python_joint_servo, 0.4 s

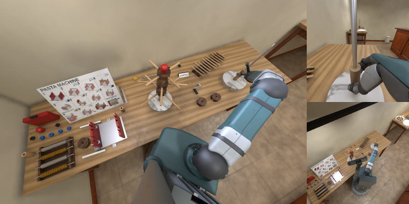R joints 16 66 63 0 55, 840 -188 946, 52 36 -77, 54 -84 -2, 42, tips 15 18 125, 24 75 125, 6 75 125. Torso joints 704. Base. Camera -5 200 1633, 38 19 -90, 45 -89 0
arm.servo_j([0.282, 1.145, 1.103, 0.006, 0.961])
arm.gripper.move(0.042)
arm.move_thumb(0.015, 0.018, 0.125)
arm.move_index(0.024, 0.075, 0.125)
arm.move_middle(0.006, 0.075, 0.125)
torso.move(0.704)
base.move(0.000, 0.000, 0.000)

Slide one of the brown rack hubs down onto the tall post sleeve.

arm.servo_j([0.303, 1.058, 1.259, -0.069, 0.969])
arm.move_middle(0.006, 0.076, 0.125)
